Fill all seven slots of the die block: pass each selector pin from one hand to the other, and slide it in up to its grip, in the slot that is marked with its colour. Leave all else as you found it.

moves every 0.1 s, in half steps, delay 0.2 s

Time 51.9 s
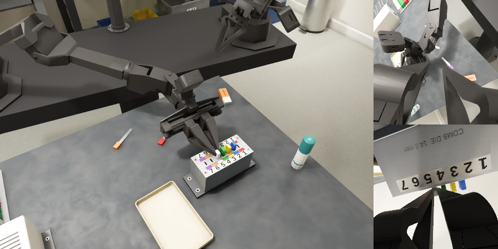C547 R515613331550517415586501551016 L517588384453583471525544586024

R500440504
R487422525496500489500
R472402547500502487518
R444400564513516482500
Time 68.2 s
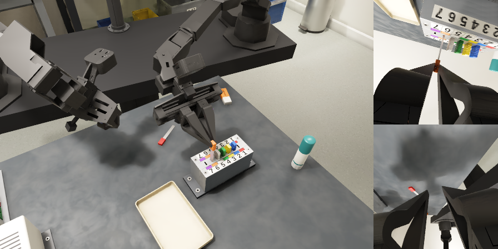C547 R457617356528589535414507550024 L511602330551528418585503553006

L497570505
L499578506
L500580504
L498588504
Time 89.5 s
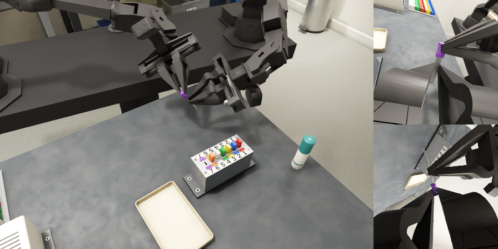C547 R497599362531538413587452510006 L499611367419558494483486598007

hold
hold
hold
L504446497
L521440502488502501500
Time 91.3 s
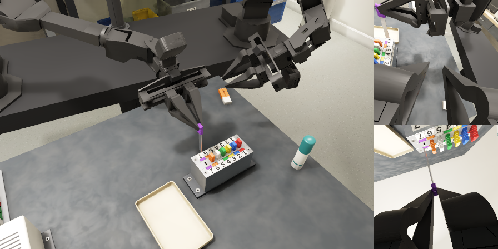C547 R507596330549525416586502551006 L520601371419559494483486598024

R505478494
hold
R504476497
R502484496497498496500
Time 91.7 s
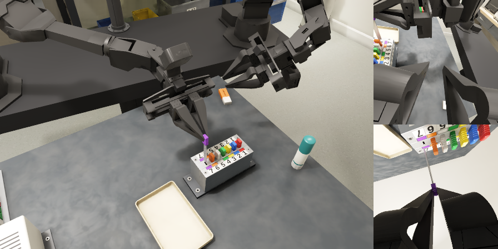C547 R508597328549525417586502551006 L520601371419559494483486598024

R499492497496496496500
R499500497
R500504500
R503492504497500496500
R505482507
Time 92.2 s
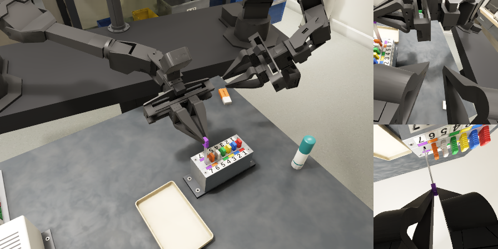C547 R509599328551524417585501552006 L520601371419559494483486598024

R503456508497500492500
R498434508496500489500
R500456500501500494500
R504484493507500499500
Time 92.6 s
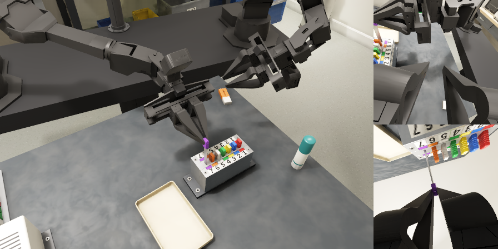C547 R509600328550524417585502552006 L520601371419559494483486598024

R504496488512502504500
R504500487513502504500
hold
R501488489
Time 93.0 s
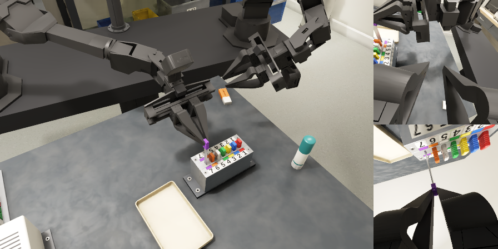C547 R509602327549530418585502552006 L520601371419559494483486598024

R499480493501500498500
hold
hold
R499498497501500498500
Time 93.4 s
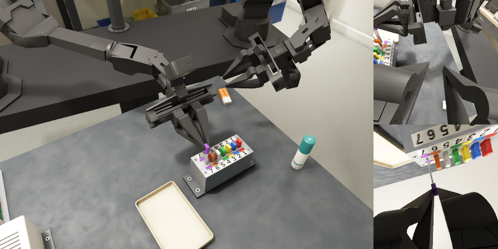C547 R509603327549533419586501552006 L520601372419559494483486598024

R497520501502498501500
R496532503
R496538503
R497538501
R499542502
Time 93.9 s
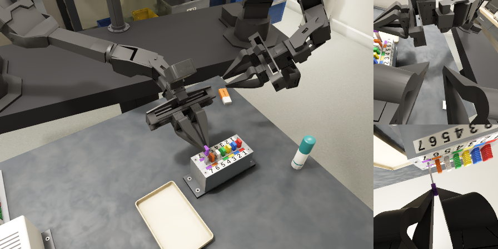C547 R509606327549532419585501553006 L520601372419559494483486598024

R499548502
R499556502
R497558501
R497562501
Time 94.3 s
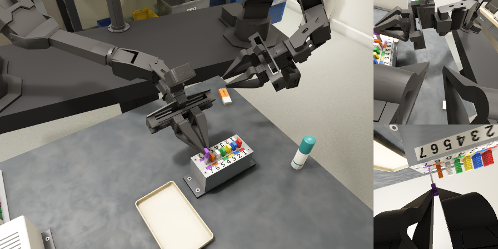C547 R509608327550531419585501553006 L520601372419559494483486598024

R500550500
R500542500504500500500
hold
R500522500
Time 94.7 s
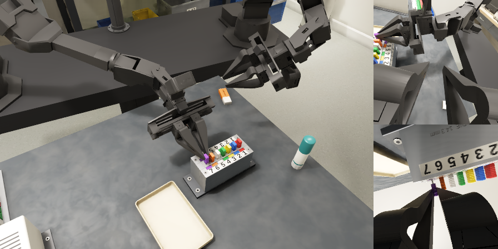C547 R509613327550532419585501553006 L520601372419559494483486598024

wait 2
R500486500502500496500
R498458499499500493510
R498452499497500492506
R500446504
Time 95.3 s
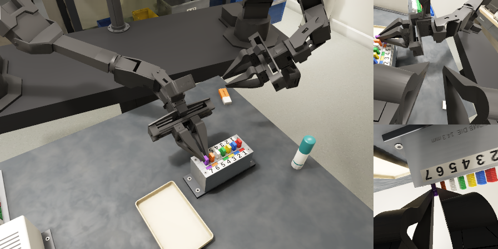C547 R509613327550532419585501553009 L520601372419559494483486598024

R491420522496498489500
R477392542496500487518
R453370559
R431356566494500486500
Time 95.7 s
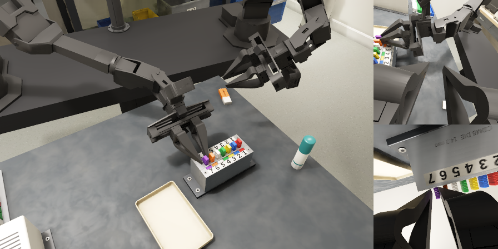C547 R508615328549532419585501552013 L520601372419559494483486598024

R409358562
R397366554
R407382539
R428398527
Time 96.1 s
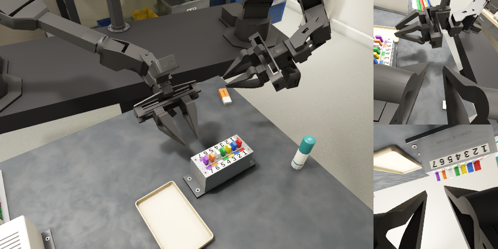C547 R498605337550531419585500552030 L520601372419559494483486598024

R456416516
R476430508
hold
hold
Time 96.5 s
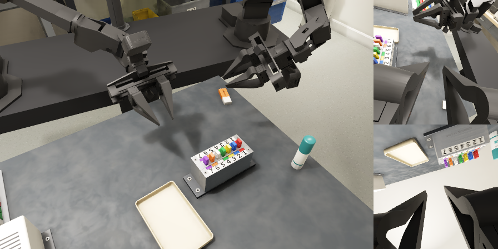C547 R488598341550531419585500553030 L520601372419559494483486598024

hold
hold
hold
hold
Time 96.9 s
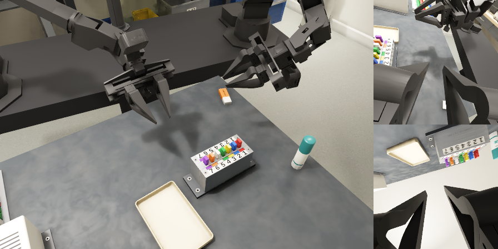C547 R488598341550531419585501553030 L520601372419559494483486598024

hold
hold
hold
hold
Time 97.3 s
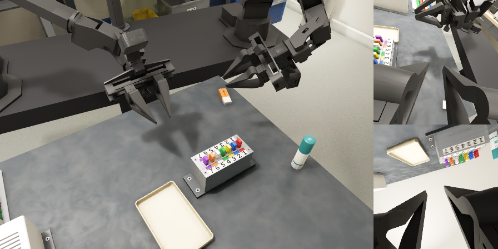C547 R488598341550531419585501553030 L520601372419559494483486598024

done
